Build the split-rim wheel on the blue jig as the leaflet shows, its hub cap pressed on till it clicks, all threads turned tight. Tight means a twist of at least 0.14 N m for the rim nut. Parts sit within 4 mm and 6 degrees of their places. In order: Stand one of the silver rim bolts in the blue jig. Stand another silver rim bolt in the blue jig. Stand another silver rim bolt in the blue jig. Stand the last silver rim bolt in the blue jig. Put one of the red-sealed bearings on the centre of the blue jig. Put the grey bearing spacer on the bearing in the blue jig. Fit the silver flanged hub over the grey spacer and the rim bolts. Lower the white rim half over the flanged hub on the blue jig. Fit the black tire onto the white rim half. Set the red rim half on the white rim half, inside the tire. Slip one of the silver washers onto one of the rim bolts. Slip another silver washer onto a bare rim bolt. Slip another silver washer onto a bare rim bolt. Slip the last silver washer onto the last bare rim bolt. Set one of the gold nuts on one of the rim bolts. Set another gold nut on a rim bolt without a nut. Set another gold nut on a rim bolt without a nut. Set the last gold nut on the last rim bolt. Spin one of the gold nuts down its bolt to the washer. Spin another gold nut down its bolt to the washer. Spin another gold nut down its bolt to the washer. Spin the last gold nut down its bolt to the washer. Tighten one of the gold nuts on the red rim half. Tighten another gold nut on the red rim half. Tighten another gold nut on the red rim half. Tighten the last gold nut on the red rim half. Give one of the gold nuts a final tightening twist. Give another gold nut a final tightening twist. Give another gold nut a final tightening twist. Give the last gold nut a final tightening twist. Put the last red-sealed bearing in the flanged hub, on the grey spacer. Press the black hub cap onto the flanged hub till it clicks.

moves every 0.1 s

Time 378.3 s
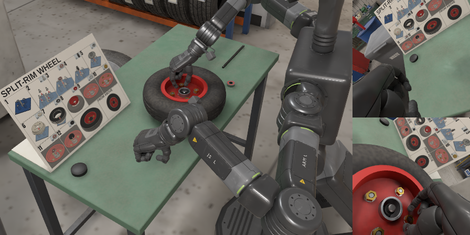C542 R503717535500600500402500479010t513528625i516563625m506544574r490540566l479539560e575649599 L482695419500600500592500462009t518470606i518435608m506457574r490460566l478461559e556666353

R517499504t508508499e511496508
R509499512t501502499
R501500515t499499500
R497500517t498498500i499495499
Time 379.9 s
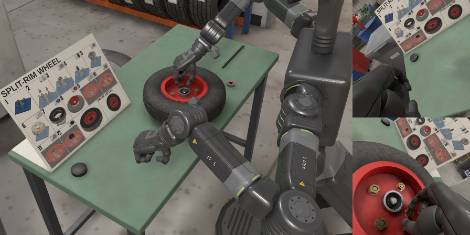C542 R505717538499600500402499478010t516532624i515570627m506544574r490540566l479539560e579649602 L482696418500600500592500462009t518470606i518435608m506457574r490460566l478461559e556667353

R492501513i500492498
R485500504i500490498
R484500495t498499500
R492499490i500500501e489497492
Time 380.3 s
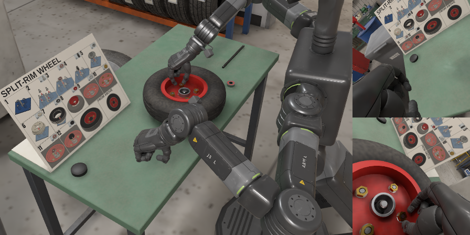C542 R501717539500600500402500479009t513527625i516560625m506544574r490540566l479539560e577649601 L482695419499600500592501461009t518470606i518435608m506457574r490460566l478461559e556667353

R500499488i499503501e493496494
R504499487t503505500
R504499489t505507500i500502500
Rt507509499
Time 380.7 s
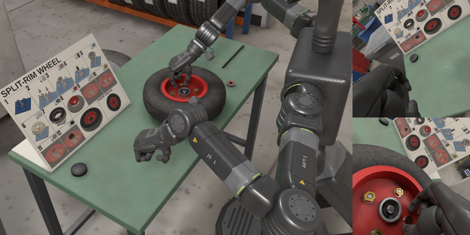C542 R502717535500600500402500479014t511524625i515563626m506544574r490540566l479539560e575648599 L482695419499600500592501462009t518470606i518435608m506457574r490460566l478461559e556667353

Rt508511499
Rt505510498
hold
R503499501t500507498
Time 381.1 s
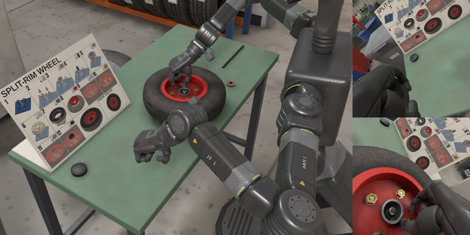C542 R502717534500600500402500479007t519532624i515563626m506544574r490540566l479539560e574648599 L482695419500600500592500462009t518470606i518435608m506457574r490460566l478461559e556667353

R511499503t498505498
R517499506t497503499
R513499510t497499500
R505500513t498495501i500499500
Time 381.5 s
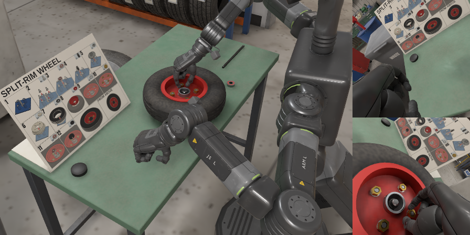C542 R506717536499600500402499479006t516535623i515568626m506544574r490540566l479539560e578648601 L482695419500600500592500462009t518470606i518435608m506457574r490460566l478461559e556667353

R499501515i500495499
R495501515i500492498
R488501509i500490498
R484500499i500492498
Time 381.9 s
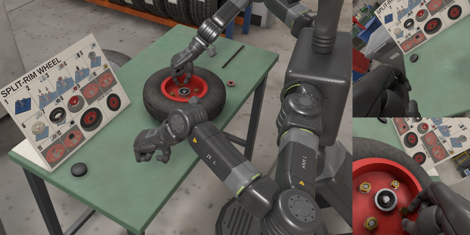C542 R502717540500600500402500479006t516531624i515561625m506544574r490540566l479539560e579649602 L482695419499600500592500461009t518470606i518435608m506457574r490460566l478461559e556667353

R488499492t498499501i500498500
R497499488t499499500i500502500
R502499487t501503500
R506499488t504505499
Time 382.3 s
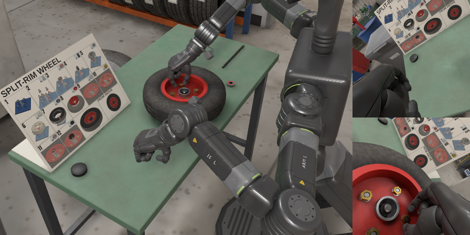C542 R501717536500600501402500479013t510525625i516562625m506544574r490540566l479539560e575648599 L482695419500600500592501461009t518470606i518435608m506457574r490460566l478461559e556667353

R514499493t506507499
R519499500t507509499i499501501e510496507
R513499509t503504500
R505499513t499500500
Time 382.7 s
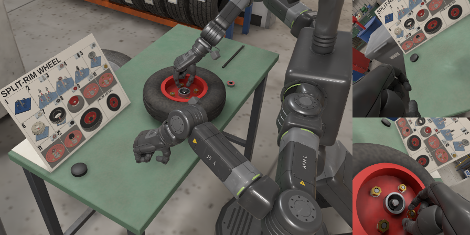C542 R506717536499600500402499478008t516532624i515568627m506544574r490540566l479539560e578647601 L482695418500600500592500462009t518470606i518435608m506457574r490460566l478461559e556666353

R500501516t499498500
R495501516i501493498
R488501510i501490498
R483500499i501492498
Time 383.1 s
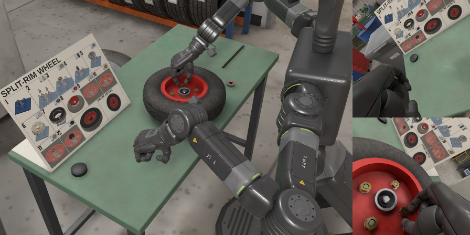C542 R503717540500600500402500479007t516531624i516562625m506544574r490540566l479539560e579648602 L482695419499600500592500461009t518470606i518435608m506457574r490460566l478461559e556666353

R488499492t498499500i500498499
R497499488i500502500
R502499487i499503501
R506499488t504506500
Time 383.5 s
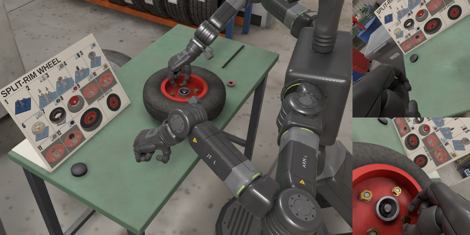C542 R501717537500600500402500479013t511525625i516562625m506544574r490540566l479539560e575648599 L482695419500600500592500461009t518470606i518435608m506457574r490460566l478461559e556666353

R514499494t505508499
R519499500t507509499
R513499508t503504499
R505499513t500499500
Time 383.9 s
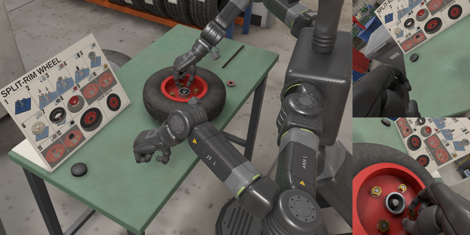C542 R506717536499600500402500478008t516533624i515568626m506544574r490540566l479539560e578648601 L482696418500600500592500462009t518470606i518435608m506457574r490460566l478461559e556666353

R499500516
R495501516i501493498
R488501510t499499500i501491498e495498497
R484500499i501493498e488496491
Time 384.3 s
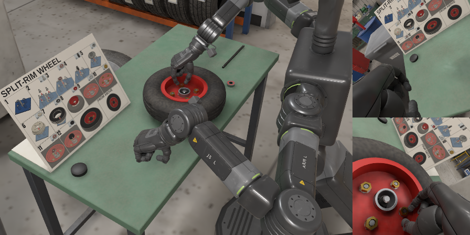C542 R503717540500600500402500479007t516531624i516562625m506544574r490540566l479539560e579648602 L482695419499600500592501461009t518470606i518435608m506457574r490460566l478461559e556666353

R488499492i500498500
R496499488i499501500
R502499487i499502501
R507499488t505506500i500502501
